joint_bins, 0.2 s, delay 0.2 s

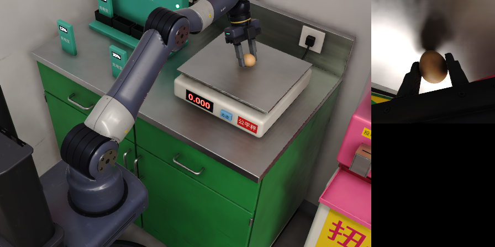R joints 0 63 28 -23 96 -74, 680 -85 142, -13 -39 -91, 96 -29 -1, 41. Torso joints 493. Camera -428 -644 1049, 58 42 -70, 60 -80 2

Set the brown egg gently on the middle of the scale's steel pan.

128 128 129 128 127 128 89 128
